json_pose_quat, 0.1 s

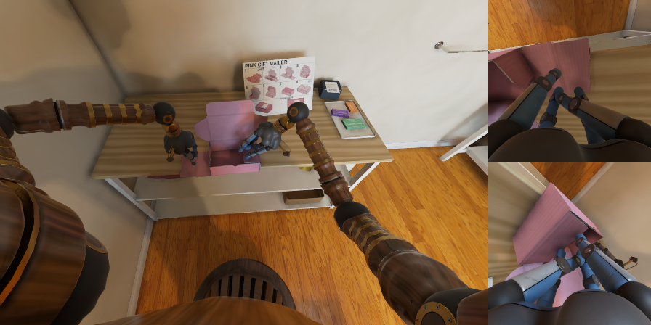R 664 65 901, -15 63 -76, -18 74 64, 0, tips 0 29 160, 24 5 188, -1 37 191, -31 4 190. L 614 359 859, 3 -6 -100, -76 65 -7, 0, tips 0 -27 161, 32 -6 190, -1 -35 190, -32 -3 190. Base. Head 8 55. Camera 108 12 1607, 57 8 -82, 14 -99 0
{"right": {"position": [0.664, 0.065, 0.901], "rotation": [0.039, 0.108, -0.933, -0.341], "gripper": 0.000, "thumb": [0.000, 0.029, 0.160], "index": [0.024, 0.005, 0.188], "middle": [-0.001, 0.037, 0.191], "ring": [-0.031, 0.004, 0.190]}, "left": {"position": [0.614, 0.359, 0.859], "rotation": [0.001, -0.415, 0.909, -0.035], "gripper": 0.000, "thumb": [0.000, -0.027, 0.161], "index": [0.032, -0.006, 0.190], "middle": [-0.001, -0.035, 0.190], "ring": [-0.032, -0.003, 0.190]}, "base": [0.000, 0.000, 0.000], "head": [0.140, 0.958]}

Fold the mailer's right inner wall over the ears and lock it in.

{"right": {"rotation": [0.040, 0.108, -0.933, -0.340], "thumb": [0.000, 0.029, 0.159], "index": [0.032, 0.005, 0.189], "middle": [-0.001, 0.035, 0.190], "ring": [-0.033, 0.001, 0.190]}, "left": {"position": [0.614, 0.360, 0.838], "rotation": [0.005, -0.416, 0.909, -0.018], "thumb": [0.000, -0.030, 0.159], "index": [0.032, -0.005, 0.189], "middle": [-0.001, -0.033, 0.190], "ring": [-0.032, -0.004, 0.189]}, "head": [0.143, 0.959]}
